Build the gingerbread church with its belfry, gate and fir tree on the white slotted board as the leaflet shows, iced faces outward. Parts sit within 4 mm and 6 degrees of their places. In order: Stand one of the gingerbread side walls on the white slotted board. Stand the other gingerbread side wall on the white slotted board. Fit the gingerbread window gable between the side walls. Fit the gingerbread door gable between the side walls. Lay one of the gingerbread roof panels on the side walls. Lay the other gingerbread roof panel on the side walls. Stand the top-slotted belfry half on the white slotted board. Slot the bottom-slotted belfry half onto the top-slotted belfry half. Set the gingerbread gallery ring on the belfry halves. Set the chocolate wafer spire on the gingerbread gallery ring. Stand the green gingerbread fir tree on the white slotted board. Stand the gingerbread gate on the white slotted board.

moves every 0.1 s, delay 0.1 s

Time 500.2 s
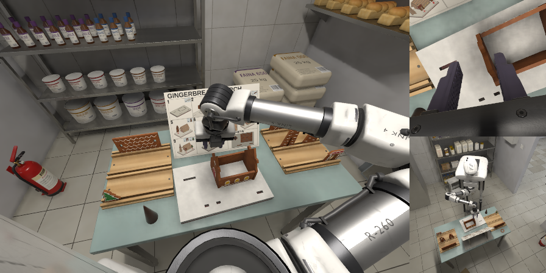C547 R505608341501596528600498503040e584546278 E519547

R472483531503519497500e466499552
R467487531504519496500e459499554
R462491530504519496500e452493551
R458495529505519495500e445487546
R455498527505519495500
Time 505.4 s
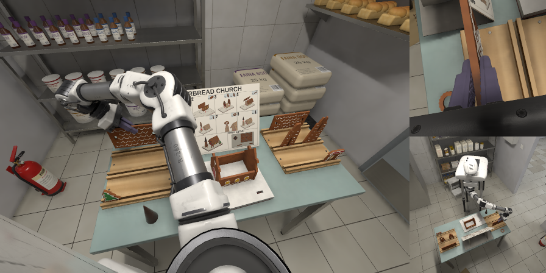C547 R431615363558581510522496402008e480549326 E519547

R534477462492499505500
R536480462492500505500
R539484463493499504500
R540486464493499503500
R542489465493499502500
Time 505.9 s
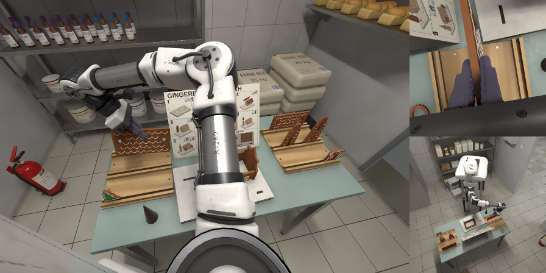C547 R449603345551586501525487404008e506535324 E519547

R544492466493499502500
R546495468493499501500
R548497470493499501500e550501486
R550500473493499500500e553513488
R551503476493498499500e551513485
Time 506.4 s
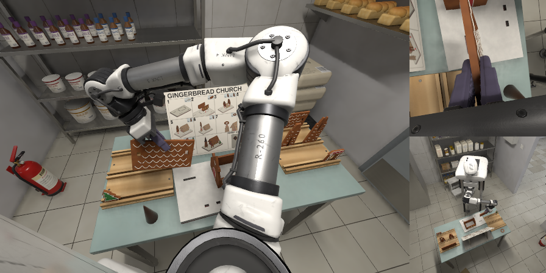C547 R475599327548588492529476407008e538531316 E519547

R553506480493498498500e545509480
R553508483493498497500
R554511489493498496500
R555513494493498494500
R554516500493498492500e525503480
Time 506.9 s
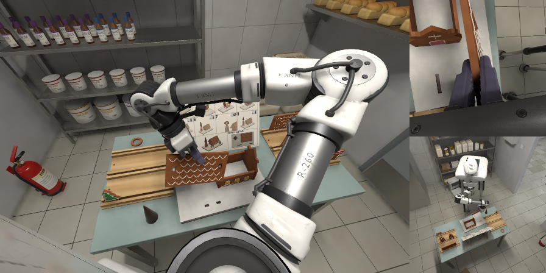C547 R500603319552584485531466411008e556534306 E519547

R553518505493498491500e518503484
R550521512493498489500
R547522517492498487500
R537520520493498487500
R525517521495499489500
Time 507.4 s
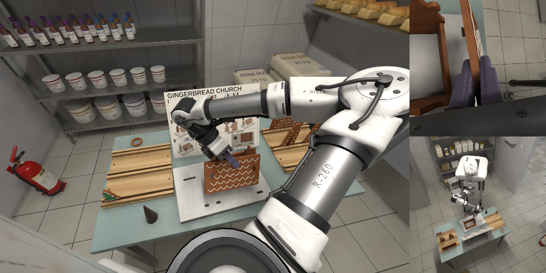C547 R529614323568570476525448419008e564538302 E519547

R511514519497499494500
R502512516
R498507510
hold
hold
